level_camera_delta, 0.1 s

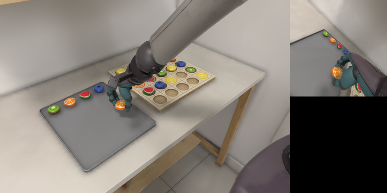R -79 442 513, 0 100 0, -73 -1 68, 36, tips 15 19 124, 24 69 125, 6 71 125, -10 41 57, -22 41 52. Camera 1256, 0 62 78, 100 0 0

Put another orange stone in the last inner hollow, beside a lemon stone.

R552499555500522500485t500510499i499496500m500493498r500501499l500501499
